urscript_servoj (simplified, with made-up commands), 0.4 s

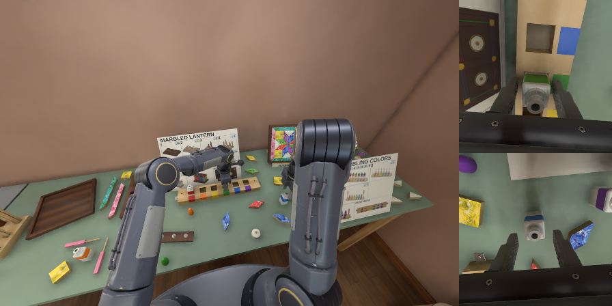R joints -18 35 -56 106 15 43 50, 406 -380 95, -1 0 -100, -100 1 1, 47. L joints -23 72 16 58 -37 66 -41, 544 -98 51, 0 0 -100, -100 0 0, 47. Torso joints 574. Base. Camera 55 -19 734, 72 -16 -67, -21 -98 0
right: servoj([-0.3206, 0.6024, -0.9783, 1.8513, 0.2664, 0.7553, 0.8814])
right: rq_move(145)
left: servoj([-0.3988, 1.2645, 0.2838, 1.0207, -0.6399, 1.1481, -0.7089])
left: rq_move(145)
set_torso([0.574])
set_base([0.000, 0.000, 0.0000])

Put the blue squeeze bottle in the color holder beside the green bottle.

right: servoj([-0.1912, 0.6971, -0.8677, 1.8650, 0.3467, 0.6281, 0.8188])
left: servoj([-0.3982, 1.2625, 0.2836, 1.0249, -0.6401, 1.1462, -0.7078])
set_base([0.000, 0.000, 0.0001])
